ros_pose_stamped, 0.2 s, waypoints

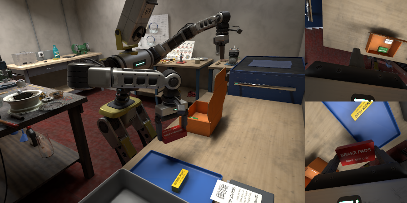R 448 -274 128, 0 0 -100, -47 -88 0, 99. L 469 307 319, 6 0 -100, 0 -100 0, 0. Base. Camera 743 -816 508, -53 76 -37, 83 55 -6
right_pose: {position: {x: 0.4484, y: -0.2736, z: 0.1279}, orientation: {x: 0.970, y: -0.242, z: 0.001, w: 0.002}}
right_gripper: {position: 0.0988}
left_pose: {position: {x: 0.4694, y: 0.3067, z: 0.3185}, orientation: {x: 1.000, y: 0.001, z: 0.029, w: 0.002}}
left_gripper: {position: 0.0000}
base: {forward: 0.0000, left: 0.0000, turn_left: 0.000}

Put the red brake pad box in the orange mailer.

right_pose: {position: {x: 0.4471, y: -0.2433, z: 0.1297}, orientation: {x: 0.947, y: -0.322, z: 0.002, w: -0.001}}
right_gripper: {position: 0.0951}
left_pose: {position: {x: 0.4694, y: 0.3071, z: 0.3180}, orientation: {x: 1.000, y: 0.001, z: 0.031, w: 0.002}}
